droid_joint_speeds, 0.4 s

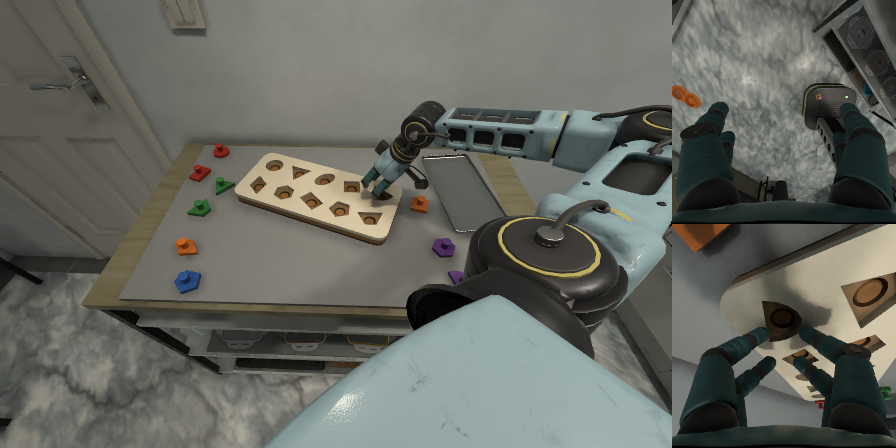R joints 75 104 -90 113 -95 53 96, 412 -480 66, 37 3 -93, -9 100 0, 31, tips 18 -23 131, 19 24 131, -19 18 130, -19 -17 129. L joints 156 86 -135 109 -79 108 -67, 382 421 246, 0 0 -100, 0 -100 0, 112, tips 19 66 131, 19 -66 131, -19 -66 131, -19 66 131. Torso joints 671. Base. Head -43 51. Camera 107 -52 546, 46 -43 -78, -68 -73 0

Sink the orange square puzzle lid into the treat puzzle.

[0.12, 0.22, 0.03, -0.13, 0.35, 0.41, -0.80, 0.74, 0.000, 0.001, 0.000, 0.000, -0.004, 0.000, 0.000, 0.007, 0.003, 0.000, -0.010, 0.003, 0.00, 0.01, 0.00, 0.01, 0.00, 0.00, 0.00, 0.00, 0.000, 0.000, 0.000, 0.000, 0.000, 0.000, 0.000, 0.000, 0.000, 0.000, 0.000, 0.000, 0.002, 0.000, 0.000, 0.000, 0.00, 0.00]
